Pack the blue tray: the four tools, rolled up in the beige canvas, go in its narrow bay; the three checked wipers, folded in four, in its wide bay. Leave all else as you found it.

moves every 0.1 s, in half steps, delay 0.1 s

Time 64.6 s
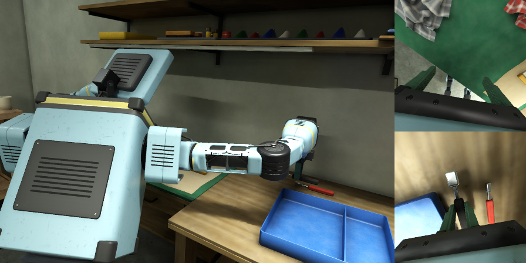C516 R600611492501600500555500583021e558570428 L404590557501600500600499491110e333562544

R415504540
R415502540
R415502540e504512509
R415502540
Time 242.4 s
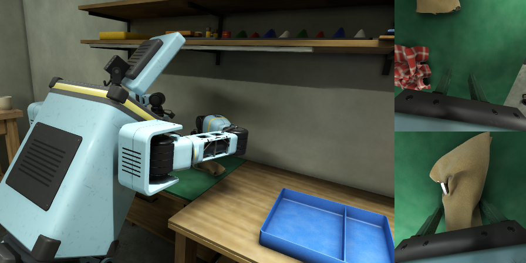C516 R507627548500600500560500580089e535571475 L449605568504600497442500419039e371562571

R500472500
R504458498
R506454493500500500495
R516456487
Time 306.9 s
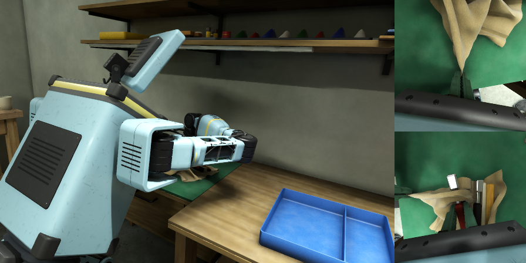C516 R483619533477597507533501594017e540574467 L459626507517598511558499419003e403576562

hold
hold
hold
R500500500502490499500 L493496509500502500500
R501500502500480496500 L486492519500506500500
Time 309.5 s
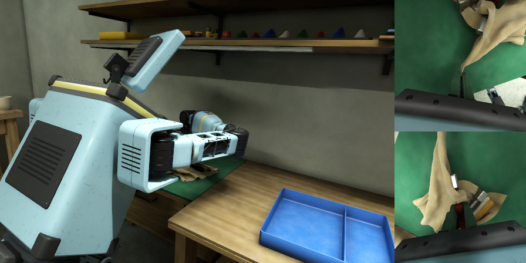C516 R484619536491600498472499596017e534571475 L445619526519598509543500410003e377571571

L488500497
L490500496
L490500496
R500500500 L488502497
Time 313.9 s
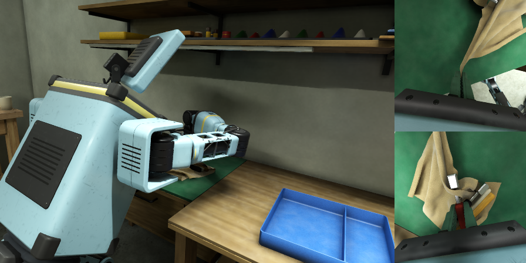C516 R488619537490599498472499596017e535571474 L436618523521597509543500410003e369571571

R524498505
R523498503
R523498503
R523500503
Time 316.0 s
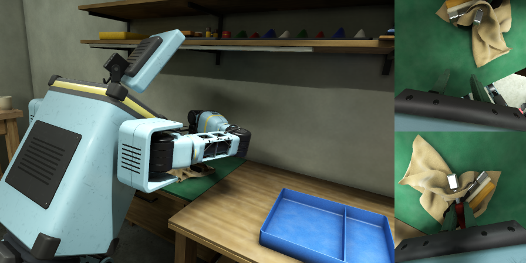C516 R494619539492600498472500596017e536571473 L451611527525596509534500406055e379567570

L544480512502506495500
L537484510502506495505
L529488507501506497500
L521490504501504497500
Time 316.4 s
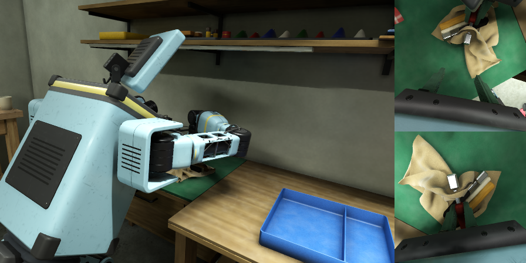C516 R494619539492600498472500596017e536571473 L461607529529595509529500404069e384566570

hold
L503498501
hold
hold
R501500497500508500500 L502506495501490497491
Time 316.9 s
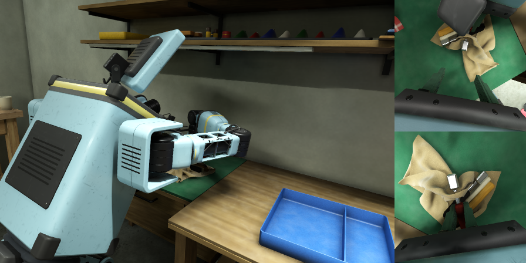C516 R494619539492600498472500596017e536571473 L463606530530595509528500404069e385566569

R501500497500518500500 L505512491502480495478
R500500496500526500500 L508516488504474494500
R500500496499528498500 L508518488506472493483
R502500495499528498500 L508518488506470493500
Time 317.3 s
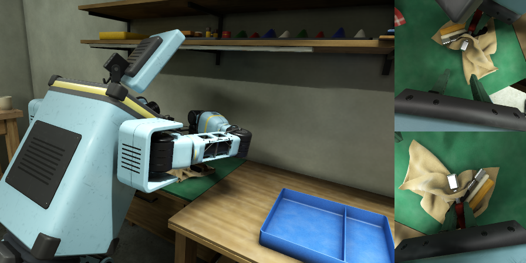C516 R494619538492600499487500599017e537571472 L464609528531594515542501409041e389567568

R502500495500530500500 L507518486506468493487
R500500494500530500500 L507518486504468494500
R500500494500530500500 L507518486503470492488
R500498494499530498500 L508518488506470493500
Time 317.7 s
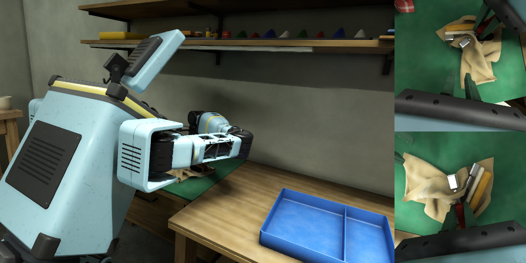C516 R494619537492600500510500600017e538572470 L466613525531591526563501422014e397570566

R498498494499528498500 L507518491506470493492
R498500494502528499500 L508520492504474494500e532506489
R497502493502530499500e508500494 L507522495502480495500e526492489
R496500491500532500500 L506520498501488497500e517488493
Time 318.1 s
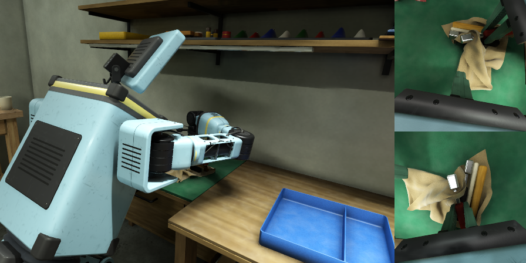C516 R494620535493600502532500595017e539573469 L467618523529589536578500437000e404571563

R494496492500532500500 L506520500e510490493
R491502489500532500500 L505526502500500500500
R492500491500532500500 L506526504
R492500491500528500500 L506522504
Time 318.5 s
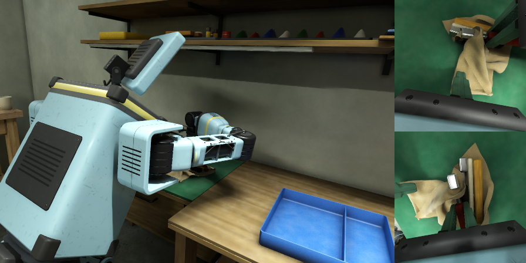C516 R492619533494600504555500584017e540572468 L469623523528588537580500440000e405572562

R492500492500524500500 L506518504
R495500493500518500500 L503516503
R496500495500512500500 L501512502
R498500496500508500500
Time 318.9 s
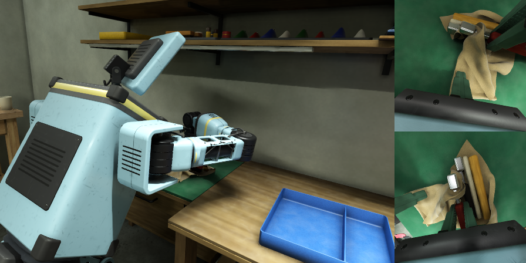C516 R491619532495600505568500574017e540573468 L470626524529588537580500440000e405574562

hold
R500500500 L500500500
hold
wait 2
L500506500
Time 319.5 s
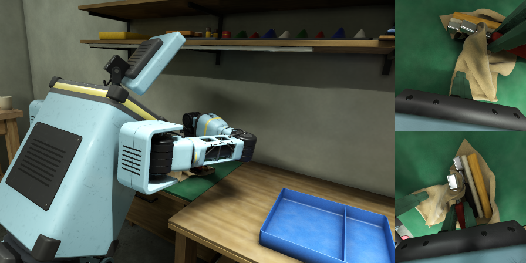C516 R490619531495600505570500572017e540573468 L470627524529588537580500440000e405574562

L500512500
L500514500
L500516500
L500518500
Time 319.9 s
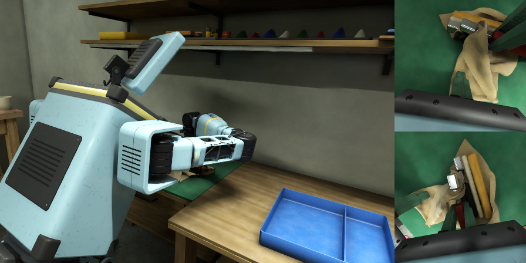C516 R490619531495600505570500572017e540573468 L470628524529588538580499440000e405575562

L500520500
hold
L500522500
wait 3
R503498503
R505496507
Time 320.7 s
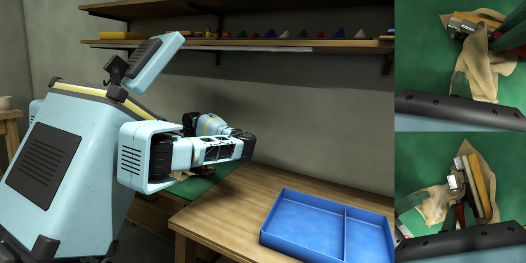C516 R490619531495600505570500572017e540573468 L470628524529588538580499440000e405575562

R505496511
R505496511
R507494510
R507494510
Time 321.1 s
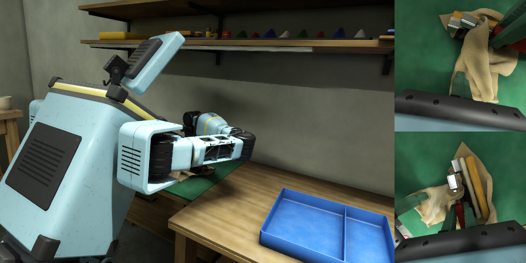C516 R491618533495600505569500572017e540572469 L470628524529588538580499440000e405575562

R507496510
R505496511
R505494511
R507494510
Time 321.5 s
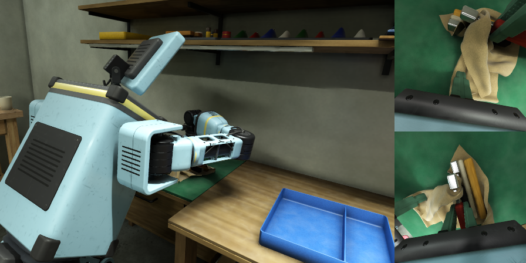C516 R492617535495600505569500572017e539572470 L470628524529588538580499440000e405575562

R507494510
R507494512
R508492514
R511492515
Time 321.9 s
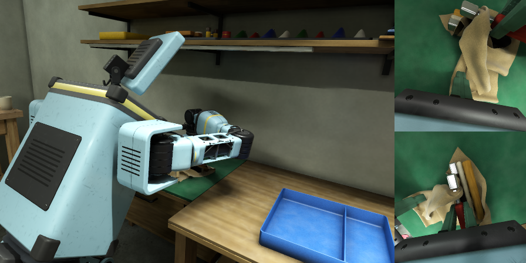C516 R493616537495600504569501573017e538571471 L470628524529588538580499440000e405575562

R511490515
R509490516
R511488517
R512488519
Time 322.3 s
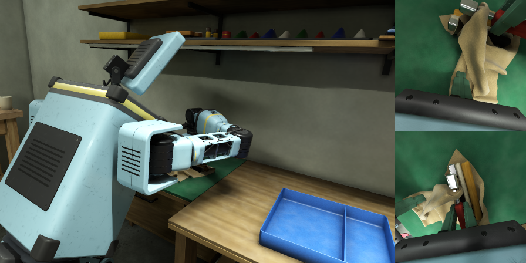C516 R493616538495600503568501573017e537571472 L470628524530587539580499440000e405575562

R513486521
R513486521
R512486519
R511490515
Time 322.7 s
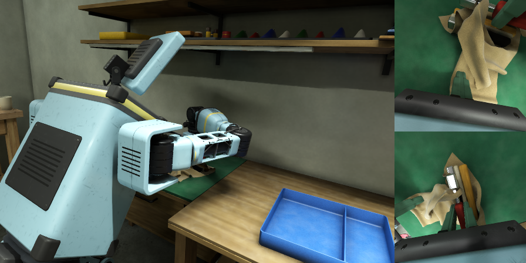C516 R494614541495600504569501573017e536570473 L471628524530587539580499440000e405575562

R511490515e500488500
R511488517
R511488517
R510488518 L494524496
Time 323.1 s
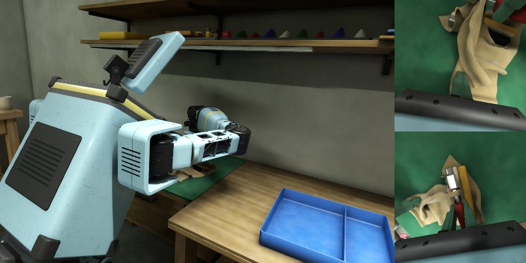C516 R496613543495600504569500573017e536569474 L471628524530587539580499440000e405575562

R507490512
hold
hold
hold
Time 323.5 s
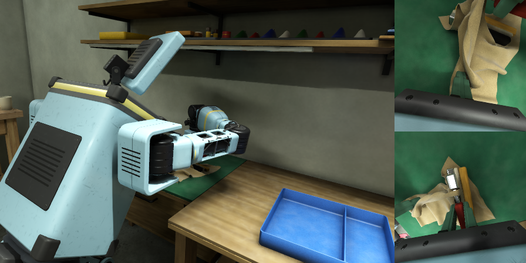C516 R496613543495600504568501573017e535568474 L471628524530587539580499440000e405575562

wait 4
R508494509
R511492515
R511490517
R512488519
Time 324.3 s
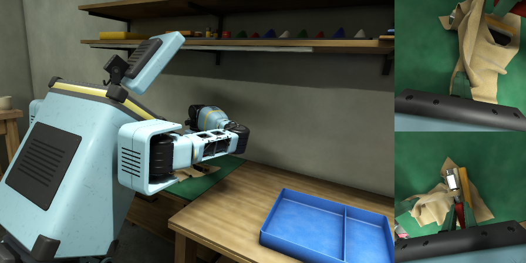C516 R496613544495600503568501573017e535568475 L471628524530587539580499440000e405575562

R513488521
R513486521
R510490518
R513490521
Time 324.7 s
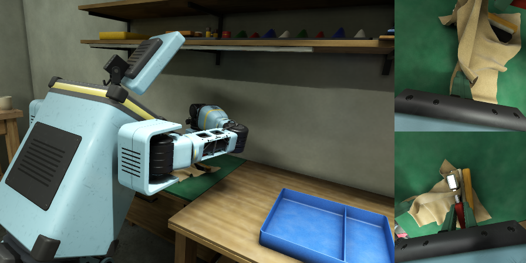C516 R497612546495600503568501574018e534568476 L471628524530587539580499440000e405575562

R516488522
R511490517
R510492518
R510490519
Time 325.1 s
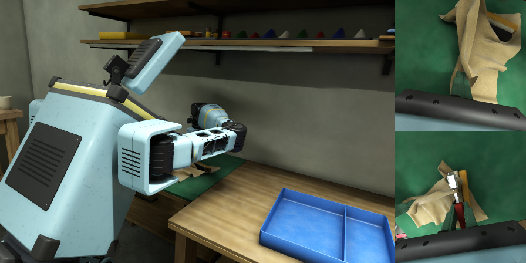C516 R498611549495600503568501573017e532567477 L471628524530587539580499440000e405575562

R511490517
hold
hold
hold
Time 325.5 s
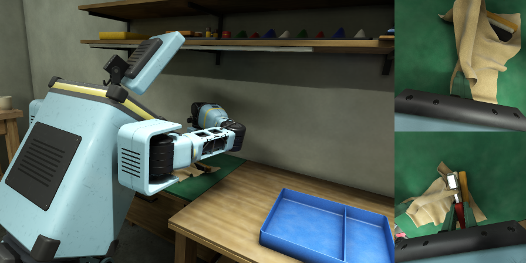C516 R499611549495600503568501574018e532567478 L471628524530587539580499440000e405575562

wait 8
R508488509499506507500
R505488507492506512500
R504488505488504514500
R496496495483500516500
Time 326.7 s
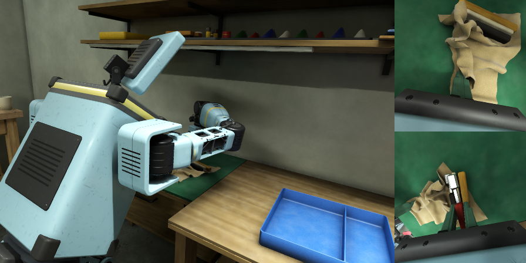C516 R499609550488599497569511572017e530567479 L471628524530587539580499440000e405575562

R494498492483498516500
R495496493485498515500
R495496493485498515500
R495496493482500514500
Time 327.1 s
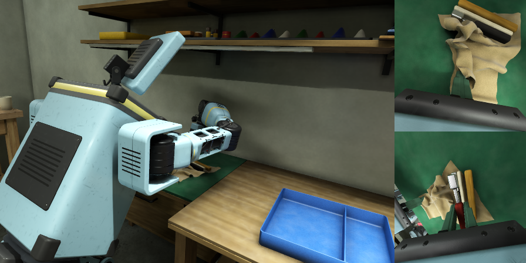C516 R498608548476596485565528570017e527568482 L471628524530587539580499440000e405575562

R495496493482500514500
R497494493483498516500e482492514
R497494493483498516500e482482514
R498494494484500513500e479488517
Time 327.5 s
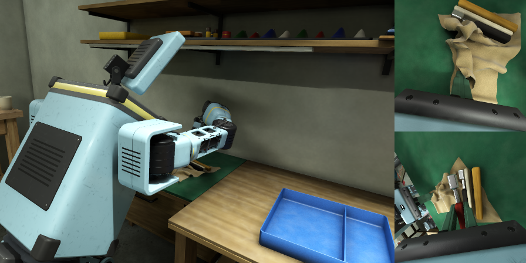C516 R497607546465589472560545566017e523567486 L471628524530587539580499440000e405575562

R496494495484500513500
R495494493485498515500e475492519
R498496494486498513500e475486517
R498494496489500509500
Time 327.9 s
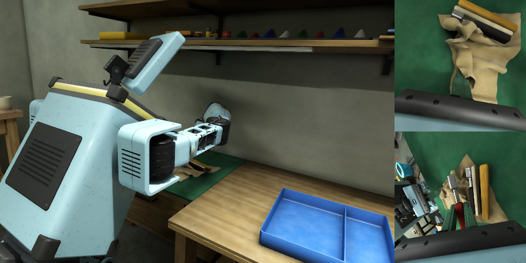C516 R496605545456581461554558560017e518565489 L471628524530587539580499440000e405575562

R497496499494500507500
hold
hold
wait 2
R503502501
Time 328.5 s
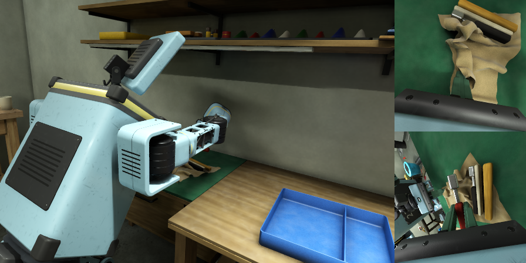C516 R496605545454579459553561559017e516565490 L471628524530587539580499440000e405575562

hold
R501502502
hold
hold
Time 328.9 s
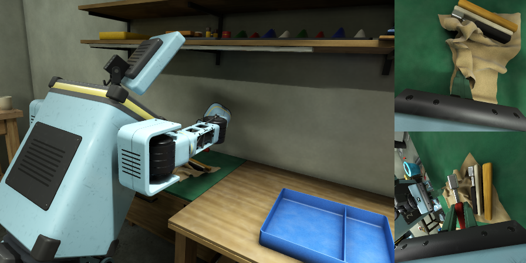C516 R496605545454579459553561559017e516565490 L471628524530587539580499440000e405575562

hold
R502508506508502494500e518490490 L494520496
R505514511516504487500e532486478 L493514494496502506514
R507518512523504484500e542490471 L492508492498500505507
R506522515527504482500e543492469 L492500491497500503508
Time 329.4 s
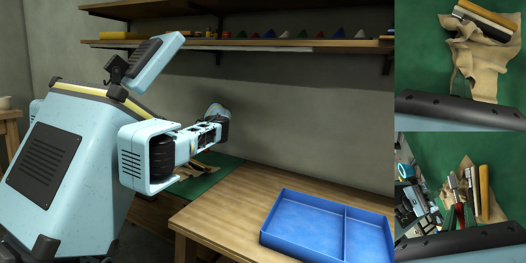C516 R496607546459585467558552563017e522563486 L470628524529588538580500440004e405575562

R507522517529506481500 L495494493
R507520517528506479500 L496488495498500501503
R507520517528504479500 L496484495
R507520517529504481500 L496484495
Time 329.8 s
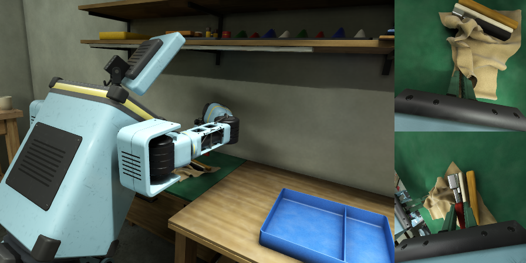C516 R498612550472595488566528569017e530562480 L469626523529588537580500440007e405574562

R506520515529506481500 L497484497
R507518512527506482500 L497484499501502502507
R504514509519502488500 L496488500500510504500
R502510506510502493500 L495490498499522507506
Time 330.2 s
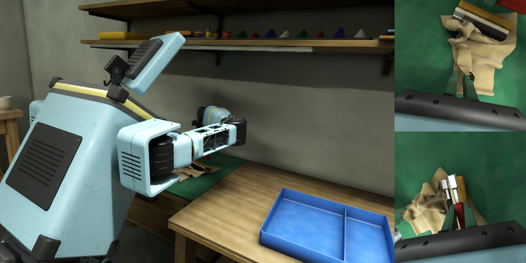C516 R499617553485599509571504570017e534562475 L468622522528589537579500438014e405572563

R501508502505502496500 L495490498498528510500
R500506500e500494500 L495492498498532510505e479480511
R500506500 L495492498498534510500
R501504502 L496492500498534512506
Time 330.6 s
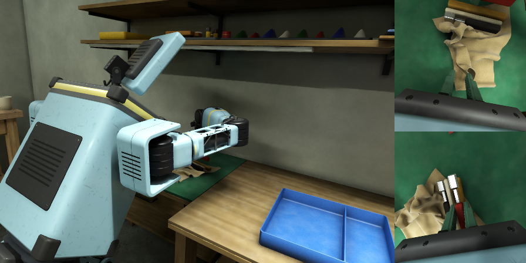C516 R499618553488598512572500569017e535561475 L467620522530591529563504422025e400568565

R501506502 L494492500498534512500
R500506500 L494492500498532510505
R500506500 L493492499498532510500
R500506500 L491492499498534512506
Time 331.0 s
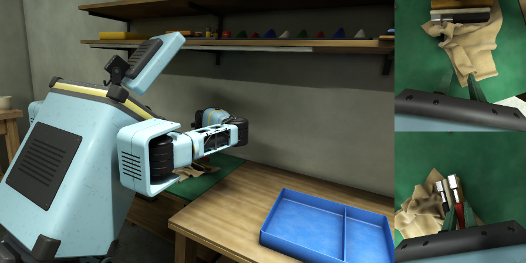C516 R499619554488598512572500570017e535562475 L466618521528594520541507409036e396566566

R500506500 L491492499497534512500
R500506500 L494492500497532512505
R500506500 L492492501498532510500
R500506500 L492492501498534510506e490488502
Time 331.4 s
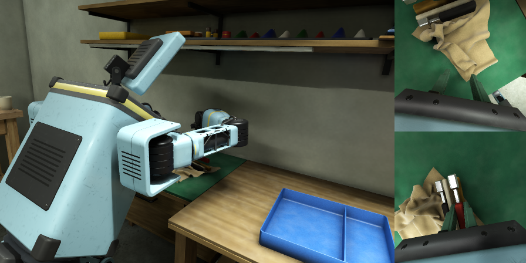C516 R499621554488598512572500570017e535563475 L464617521524596512515508401047e393565567

R500504500 L492490501498534512500
R500504500 L492490501498532512505
R500506500 L491492499498532510500
R500506500 L490492502498534512506
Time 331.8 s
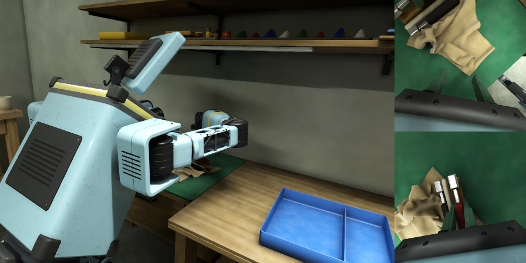C516 R499622554488598512572500570017e535563475 L462614522518598505489507401058e392563568

R500504500 L490492502498534512500
R500504500 L492492501498532510504
R499506498 L492492501498528510500
L492492501498526510500
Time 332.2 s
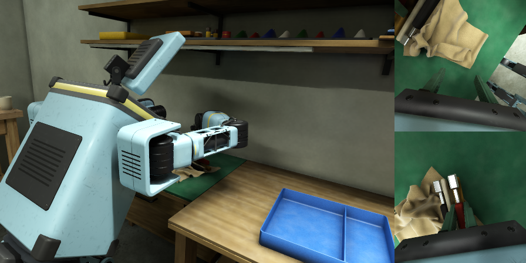C516 R499623554488598512572500569017e535564475 L460613522511599500464503407068e392562568

R500504500 L494494500499520507500
L496496502500514504500
hold
L500500500500502500503
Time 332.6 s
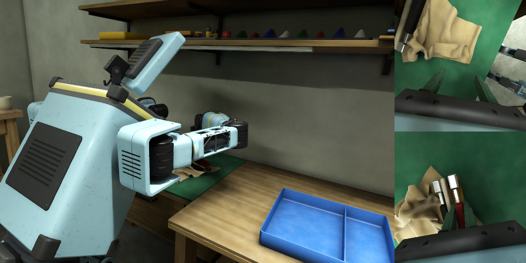C516 R499624554488598512572500569017e535564475 L459611522506600497451501413068e393562568

hold
hold
hold
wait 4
R499498498
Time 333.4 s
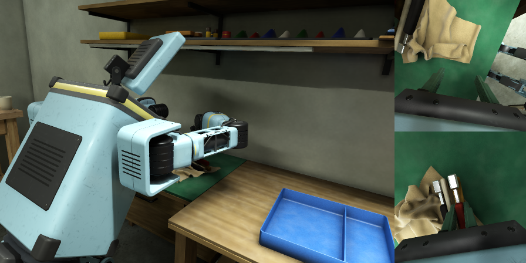C516 R499624554488598512572500570017e535564475 L459612522506600497451501413071e392562567

hold
hold
hold
R502502499
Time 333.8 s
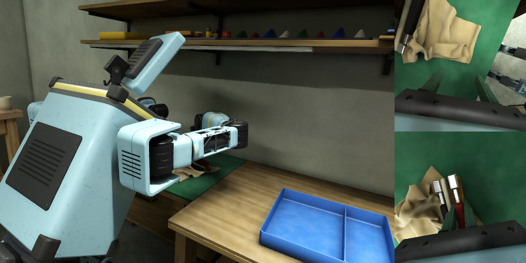C516 R499624553488598512572500570017e535564475 L459612522506600497451501413071e392562567

hold
R500504500
R500506500
R500506500
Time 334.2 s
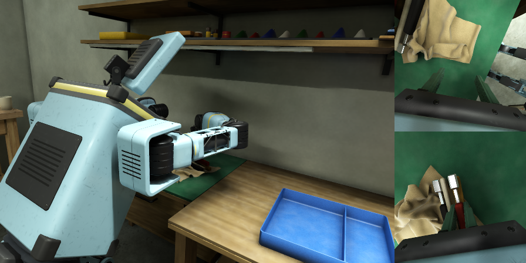C516 R499624553488598513572500569017e535565475 L459611522506600497451501413071e392562567

R500500500
hold
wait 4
R500500500500500500514
R500500500500500500510
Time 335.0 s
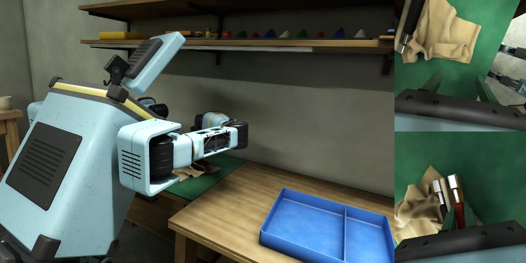C516 R499624553488598512572500569024e535565475 L459612522506600497451501413071e392562567

hold
hold
hold
hold
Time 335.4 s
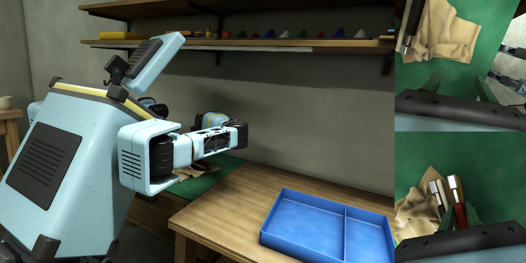C516 R499624553488598512572500569027e535565475 L459612522506600497451501413071e392562567

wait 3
R500488500497498499500
R500476500494498496503
R497472499493500494500
R498474496494500492524
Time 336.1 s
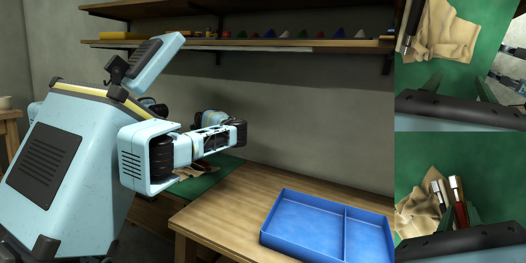C516 R499620553490599509571501570030e533562476 L459612522506600497451501413071e392562567

R498482486492500491500
R496494476489500489525
R496502476489502489500
R496504480492502491500
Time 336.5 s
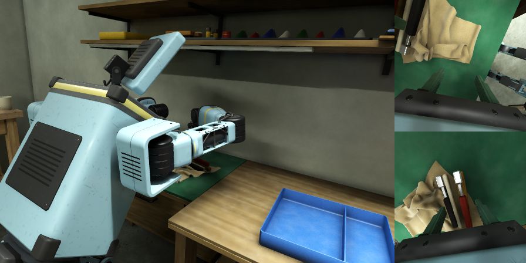C516 R499618549498600502572500570069e532559478 L459612522506600497451501413071e392562567

R498502490496500495500
hold
hold
hold
R497514499500500500506
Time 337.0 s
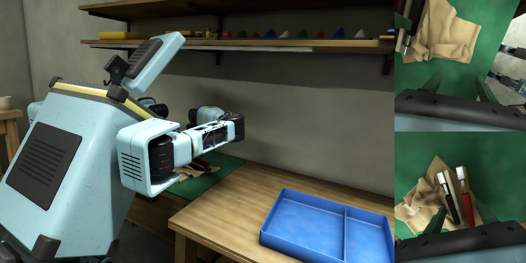C516 R498618548500600500572500570069e531559478 L459612522506600497451501413071e392562567

R497528499
R497534499
R500534500e499512503
R500530500e500508500
